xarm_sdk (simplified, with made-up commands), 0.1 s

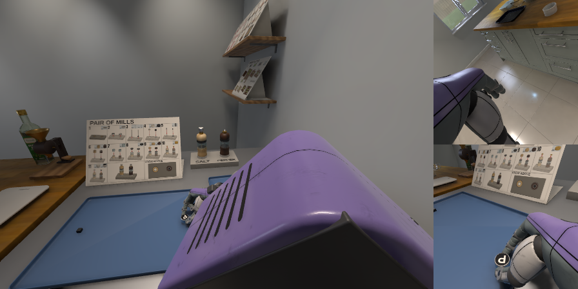R 319 -429 923, 40 45 -80, 75 -67 0, 9, tips 15 30 124, 16 65 125, 6 44 70, -10 40 61. L 328 498 1136, 0 0 -100, -100 0 0, 96, tips 15 12 123, 21 -106 124, 4 -106 125, -13 -107 122. Base. Head -73 24. Camera 111 -89 1354, 26 -88 -40, -96 -29 0
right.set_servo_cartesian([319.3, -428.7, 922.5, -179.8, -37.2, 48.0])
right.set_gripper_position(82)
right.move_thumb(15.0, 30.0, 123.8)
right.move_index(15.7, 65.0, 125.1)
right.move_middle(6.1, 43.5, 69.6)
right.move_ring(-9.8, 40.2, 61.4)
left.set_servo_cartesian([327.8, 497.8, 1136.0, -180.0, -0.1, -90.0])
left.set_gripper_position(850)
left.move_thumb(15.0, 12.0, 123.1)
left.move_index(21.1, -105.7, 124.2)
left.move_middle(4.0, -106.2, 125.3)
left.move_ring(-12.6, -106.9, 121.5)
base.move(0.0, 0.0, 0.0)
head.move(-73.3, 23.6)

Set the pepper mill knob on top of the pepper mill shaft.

right.set_servo_cartesian([319.3, -428.7, 923.1, -179.8, -37.2, 48.0])
right.set_gripper_position(0)
right.move_thumb(16.9, 41.7, 120.3)
right.move_index(17.4, 52.1, 121.8)
right.move_middle(6.1, 43.5, 66.6)
right.move_ring(-9.8, 40.1, 58.5)
base.move(0.0, 0.1, 0.0)
